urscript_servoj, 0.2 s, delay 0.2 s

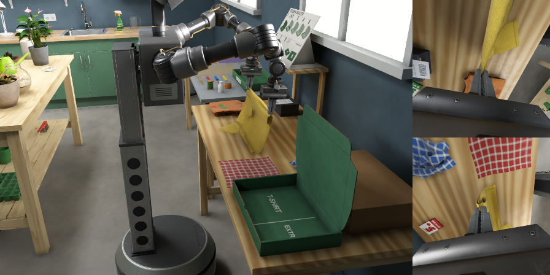R joints 109 16 -118 94 -68 22 76, 530 -152 1028, -9 0 -100, -100 -1 9, 3. L joints 113 26 -125 99 -65 21 -110, 527 240 1026, -9 0 -100, -100 -1 9, 4. Torso joints 798. Base. Camera -3 -1778 1658, 13 90 -41, 99 -15 -2
servoj([1.9011, 0.2845, -2.0589, 1.6464, -1.1804, 0.3780, 1.3290]) # right
rq_move(247) # right
servoj([1.9644, 0.4561, -2.1822, 1.7242, -1.1276, 0.3706, -1.9161]) # left
rq_move(247) # left
set_torso([0.798])
set_base([0.000, 0.000, 0.0000])

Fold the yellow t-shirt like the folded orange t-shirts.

servoj([1.8735, 0.2496, -2.1069, 1.5293, -1.1240, 0.3144, 1.2636]) # right
rq_move(255) # right
servoj([1.9190, 0.4215, -2.1999, 1.5986, -1.0842, 0.3137, -1.9828]) # left
rq_move(255) # left
